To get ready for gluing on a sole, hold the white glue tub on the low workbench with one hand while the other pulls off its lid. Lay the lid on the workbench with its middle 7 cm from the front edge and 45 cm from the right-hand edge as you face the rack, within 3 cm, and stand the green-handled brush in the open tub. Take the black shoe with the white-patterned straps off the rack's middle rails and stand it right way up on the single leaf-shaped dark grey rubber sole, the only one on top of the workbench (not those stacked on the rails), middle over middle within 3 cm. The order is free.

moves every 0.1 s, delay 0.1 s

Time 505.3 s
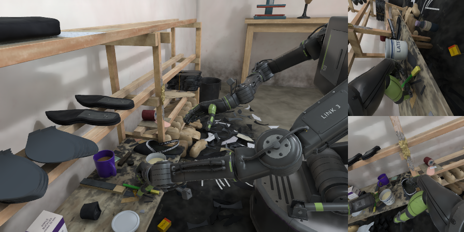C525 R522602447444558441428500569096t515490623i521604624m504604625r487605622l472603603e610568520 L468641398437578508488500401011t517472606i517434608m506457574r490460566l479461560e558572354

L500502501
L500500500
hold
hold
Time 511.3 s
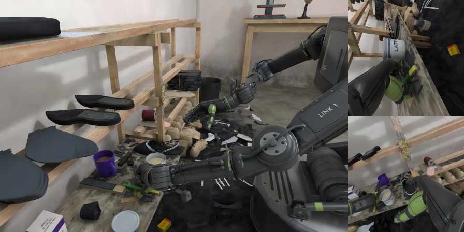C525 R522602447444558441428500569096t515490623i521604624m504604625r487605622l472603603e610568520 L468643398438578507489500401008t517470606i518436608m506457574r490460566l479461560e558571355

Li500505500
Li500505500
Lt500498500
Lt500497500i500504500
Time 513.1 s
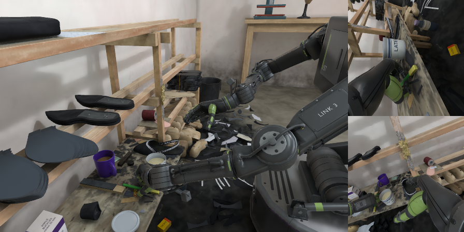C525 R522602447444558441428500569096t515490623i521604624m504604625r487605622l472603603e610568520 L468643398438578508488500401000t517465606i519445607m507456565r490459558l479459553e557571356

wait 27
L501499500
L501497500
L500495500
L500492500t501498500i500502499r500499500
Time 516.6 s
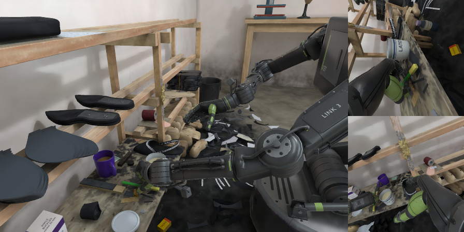C525 R522602447444558441428500569096t515490623i521604624m504604625r487605622l472603603e610568520 L468637398437578507489500401000t518465606i519445608m507456566r490458559l478459553e558570348

L500486500
L500490500
L500494500
hold
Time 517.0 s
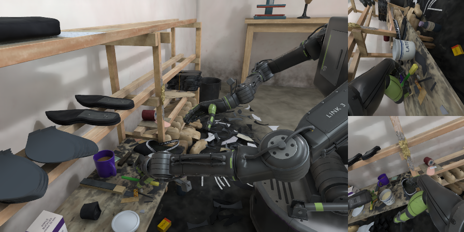C525 R522602447444558441428500569096t515490623i521604624m504604625r487605622l472603603e610568520 L468633398437578507489500401000t518465607i519445608m507456568r490459560l478460554e558569345

hold
hold
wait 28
Lt499498499r500500501
hold
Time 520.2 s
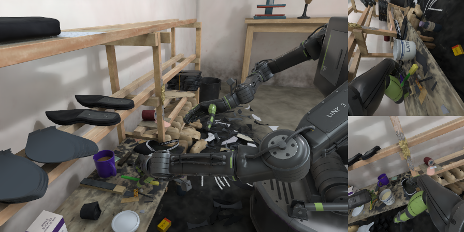C525 R522602447444558441428500569096t515490623i521604624m504604625r487605622l472603603e610568520 L468632398437578507489500401000t518465607i519445608m507456568r490459560l478460554e558569345

hold
hold
hold
hold
hold
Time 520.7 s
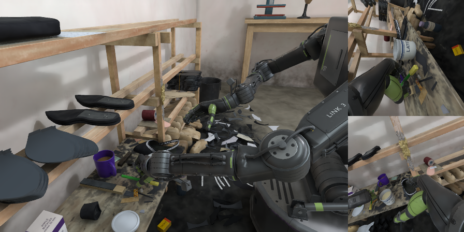C525 R522602447444558441428500569096t515490623i521604624m504604625r487605622l472603603e610568520 L468632398437578507489500401000t517465606i519445608m507456568r490459561l478460555e558569345

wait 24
L501495501500499503500
L502491502500498506500
L503485503499497510500
L503479504500497513500
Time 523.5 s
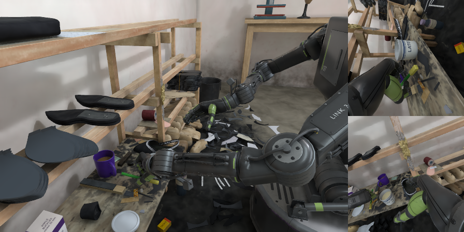C525 R522602447444558441428500569096t515490623i521604624m504604625r487605622l472603603e610568520 L468629398431572505492499400000t517465606i519445608m507456568r490459561l478460555e560569340

L504475504500497516500
L505475505500496517500
L505477508501497516500
L505480510501498515500
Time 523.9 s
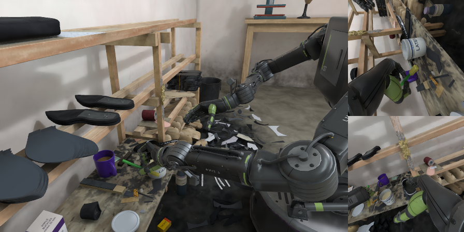C525 R522602447444558441428500569096t515490623i521604624m504604625r487605622l472603603e610568520 L469618401416553502497498400000t517465606i519445608m507456568r490459561l478460555e564569332

L504482512500497515500
L504484517500496517500
L504487520500496518500
L505489523500495519500t501498499
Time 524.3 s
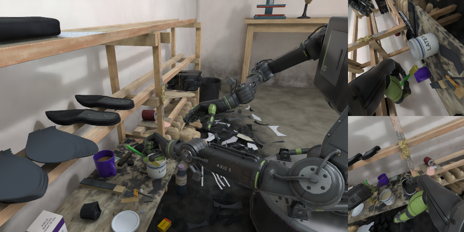C525 R522602447444558441428500569096t515490623i521604624m504604625r487605622l472603603e610568520 L470611408405532498502499400000t517465606i519445608m507456568r490459561l478460555e574584339

L505491525500495519500t501497499i501504498r500500499
L506494525499495517500m500500499l501499499
L506499522499496514500m500500498r500499498
L506507516500498511500
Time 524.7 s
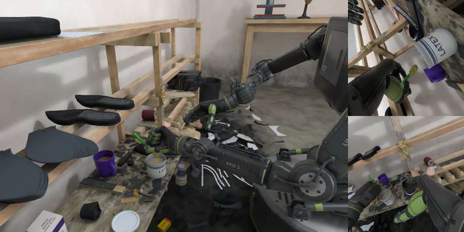C525 R522602447444558441428500569096t515490623i521604624m504604625r487605622l472603603e610568520 L472608418401508492508499400000t517465606i519445608m507456567r490458560l479459554e585595358

L505515509500499507500l500500499
L504520504i500502498
L503521501m500500501r500501501l500500501
L502517500m500500502
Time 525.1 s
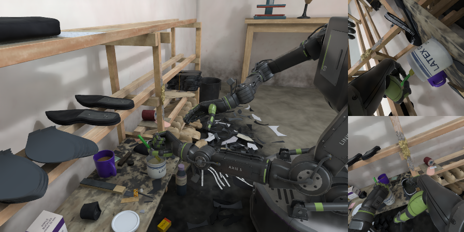C525 R522602447444558441428500569096t515490623i521604624m504604625r487605622l472603603e610568520 L474616421400502491509500400000t517465606i519445607m507456566r490458559l478459553e587596364

L501512500t501498499l500501501
L500507500
L500503500
hold
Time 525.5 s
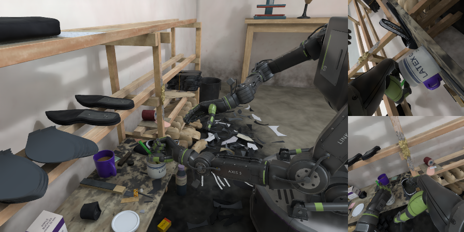C525 R522602447444558441428500569096t515490623i521604624m504604625r487605622l472603603e610568520 L474620421400502491509500400000t518465606i519445607m507456568r490459560l478460554e587596365

hold
L500499500
hold
hold
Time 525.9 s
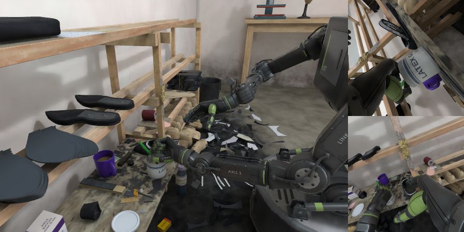C525 R522602447444558441428500569096t515490623i521604624m504604625r487605622l472603603e610568520 L474620421400502491509500400000t518465606i519445607m507456568r490459560l478460554e587596365

hold
hold
hold
hold
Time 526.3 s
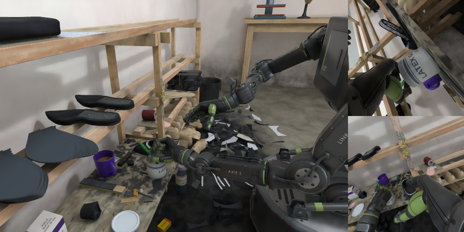C525 R522602447444558441428500569096t515490623i521604624m504604625r487605622l472603603e610568520 L474620421400502491509500400000t518465606i519445607m507456568r490459560l478460554e587596365

hold
hold
Lt499498499i500502499
Lt500499500i500501500
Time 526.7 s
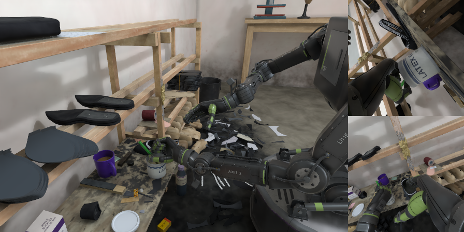C525 R522602447444558441428500569096t515490623i521604624m504604625r487605622l472603603e610568520 L474620421400502491509500400000t518465606i519445607m507456568r490459560l478460554e587596365

Lt500501500i500499500
Lt501504501i500497500
Lt500505501i499495500
Lt499510501i498487500m500500502r500500502l500500502
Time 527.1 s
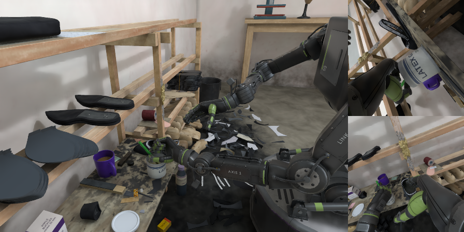C525 R522602447444558441428500569096t515490623i521604624m504604625r487605622l472603603e610568520 L474620421400502491509500400005t518469607i518441607m507456568r490459560l478460554e587596365

Lt499507500m500501504r500502503l500500503
Li499493500m500501505r500502503
Lt500501499r500501503
Lm499500502l501500502
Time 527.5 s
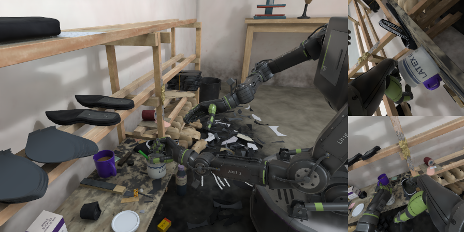C525 R522602447444558441428500569096t515490623i521604624m504604625r487605622l472603603e610568520 L474620421400502491509500400017t517476607i517431607m507457573r490461564l478460557e587596365

hold
Lr500499501
Lm500500501r500499501l500501501
hold
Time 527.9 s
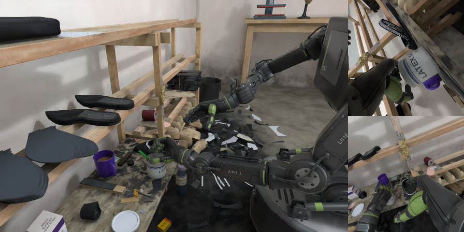C525 R522602447444558441428500569096t515490623i521604624m504604625r487605622l472603603e610568520 L474620421400502491509500400017t517476607i517430607m506457574r490460565l479461559e587596365

hold
hold
hold
L504497500t499504500i499496500
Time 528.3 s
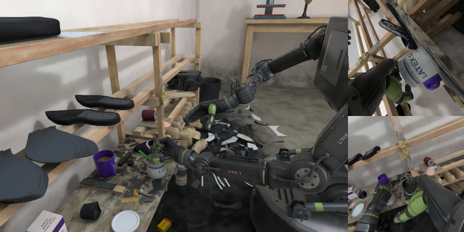C525 R522602447444558441428500569096t515490623i521604624m504604625r487605622l472603603e610568520 L474620421400502491509500400017t517476607i517430607m506457574r490460566l478461560e587596365

L508496500t499505500i499494500
L515493500500499500500t498506500i499494500
L521489500500499499500t499504500
L528483497501498497500
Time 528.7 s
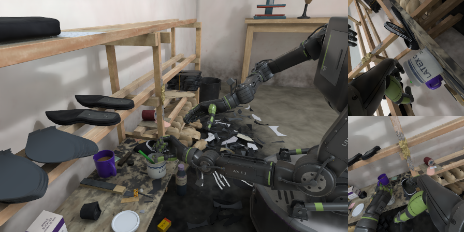C525 R522602447444558441428500569096t515490623i521604624m504604625r487605622l472603603e610568520 L480617421401503490510500400027t516482607i516424608m506457574r490460566l478461560e594599364

L533478494501497495500
L534475491501496494500
L532476490501496495500e538506507
L524481492500497496500
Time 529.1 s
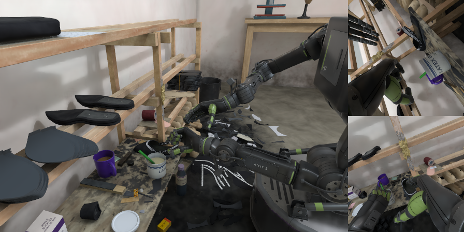C525 R522602447444558441428500569096t515490623i521604624m504604625r487605622l472603603e610568520 L495608417402511486515500401028t516483607i516423608m506457574r490460566l478461560e611603364

L515488495500498497500
L507494498
hold
hold
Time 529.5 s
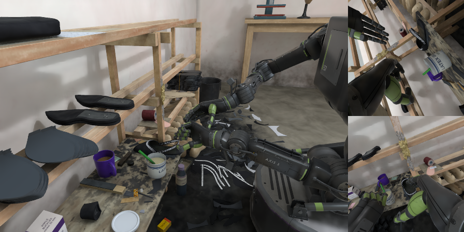C525 R522602447444558441428500569096t515490623i521604624m504604625r487605622l472603603e610568520 L499605416402514484516500401028t516483607i516423608m506457574r490460566l478461560e615603365

hold
hold
hold
L499500500
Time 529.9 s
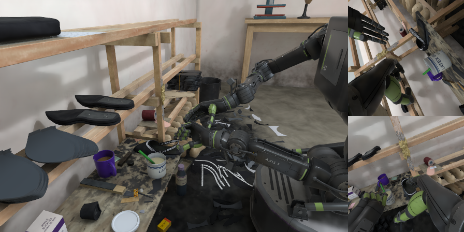C525 R522602447444558441428500569096t515490623i521604624m504604625r487605622l472603603e610568520 L499605416402514484516500401028t516483607i516423608m506457574r490460566l478461560e615603365

hold
L500500500
hold
hold
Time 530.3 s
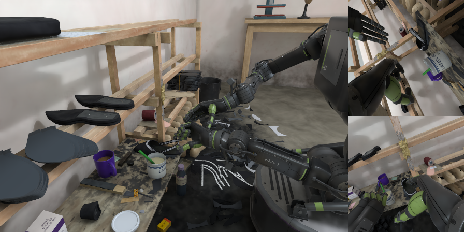C525 R522602447444558441428500569096t515490623i521604624m504604625r487605622l472603603e610568520 L499605416402513484516500401028t516483607i516423608m506457574r490460566l478461560e615603365

hold
hold
hold
hold
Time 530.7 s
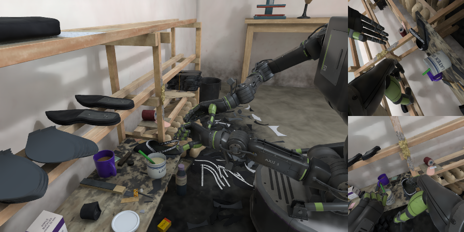C525 R522602447444558441428500569096t515490623i521604624m504604625r487605622l472603603e610568520 L499605416402514484516500401028t516483607i516423608m506457574r490460566l478461560e615603365

hold
hold
hold
hold
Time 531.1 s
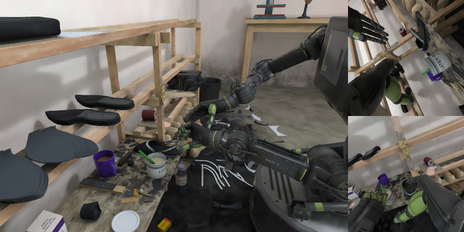C525 R522602447444558441428500569096t515490623i521604624m504604625r487605622l472603603e610568520 L499605416402514484516500401028t516483607i516423608m506457574r490460566l478461560e615603365

hold
hold
hold
hold
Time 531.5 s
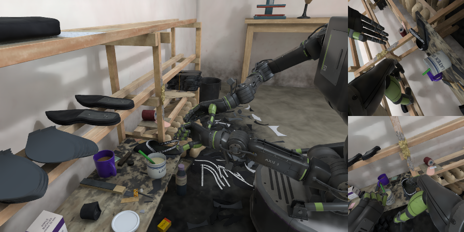C525 R522602447444558441428500569096t515490623i521604624m504604625r487605622l472603603e610568520 L499605416402514484516500401028t516483607i516423608m506457574r490460566l478461560e615603365

hold
hold
hold
hold
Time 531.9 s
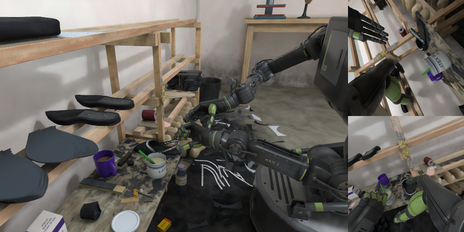C525 R522602447444558441428500569096t515490623i521604624m504604625r487605622l472603603e610568520 L499605416402514484516500401028t516483607i516423608m506457574r490460566l478461560e615603365

hold
hold
hold
hold
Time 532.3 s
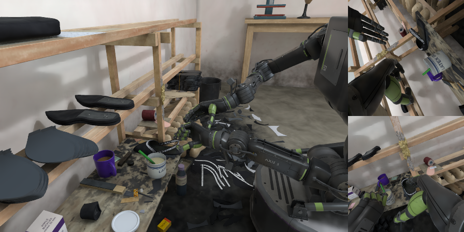C525 R522602447444558441428500569096t515490623i521604624m504604625r487605622l472603603e610568520 L499605416402514484516500401028t516483607i516423608m506457574r490460566l478461560e615603365

hold
hold
hold
hold
